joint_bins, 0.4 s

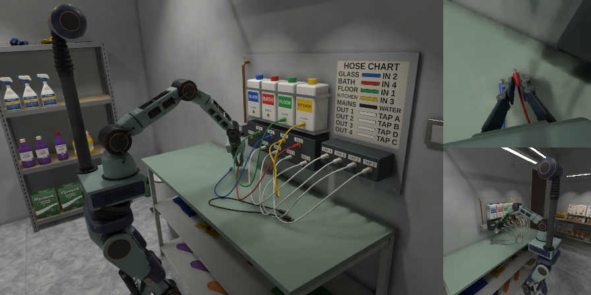R joints -4 60 2 78 45 26 -79, 716 152 49, 35 37 -86, 71 -70 -1, 15. Torso joints 398. Base. Camera -203 -1215 700, 48 82 -32, 85 -53 -6

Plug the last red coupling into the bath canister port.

123 84 143 202 148 78 143 14 128 128 128 128
